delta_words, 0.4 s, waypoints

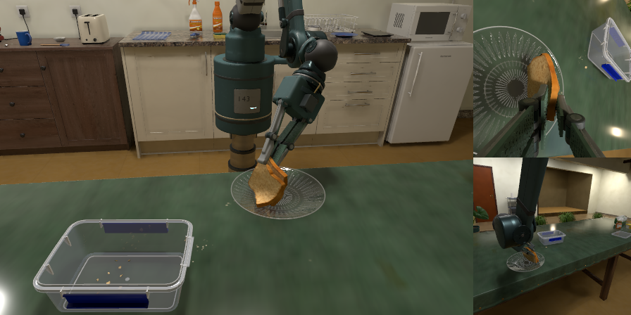R 82 390 726, -46 72 -51, -73 -64 -25, 13. Camera 491, 0 47 88, 100 0 0

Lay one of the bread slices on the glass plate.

R right 38 down 19 away 12 tipnear 1 cw 1 tipleft 7 close 1
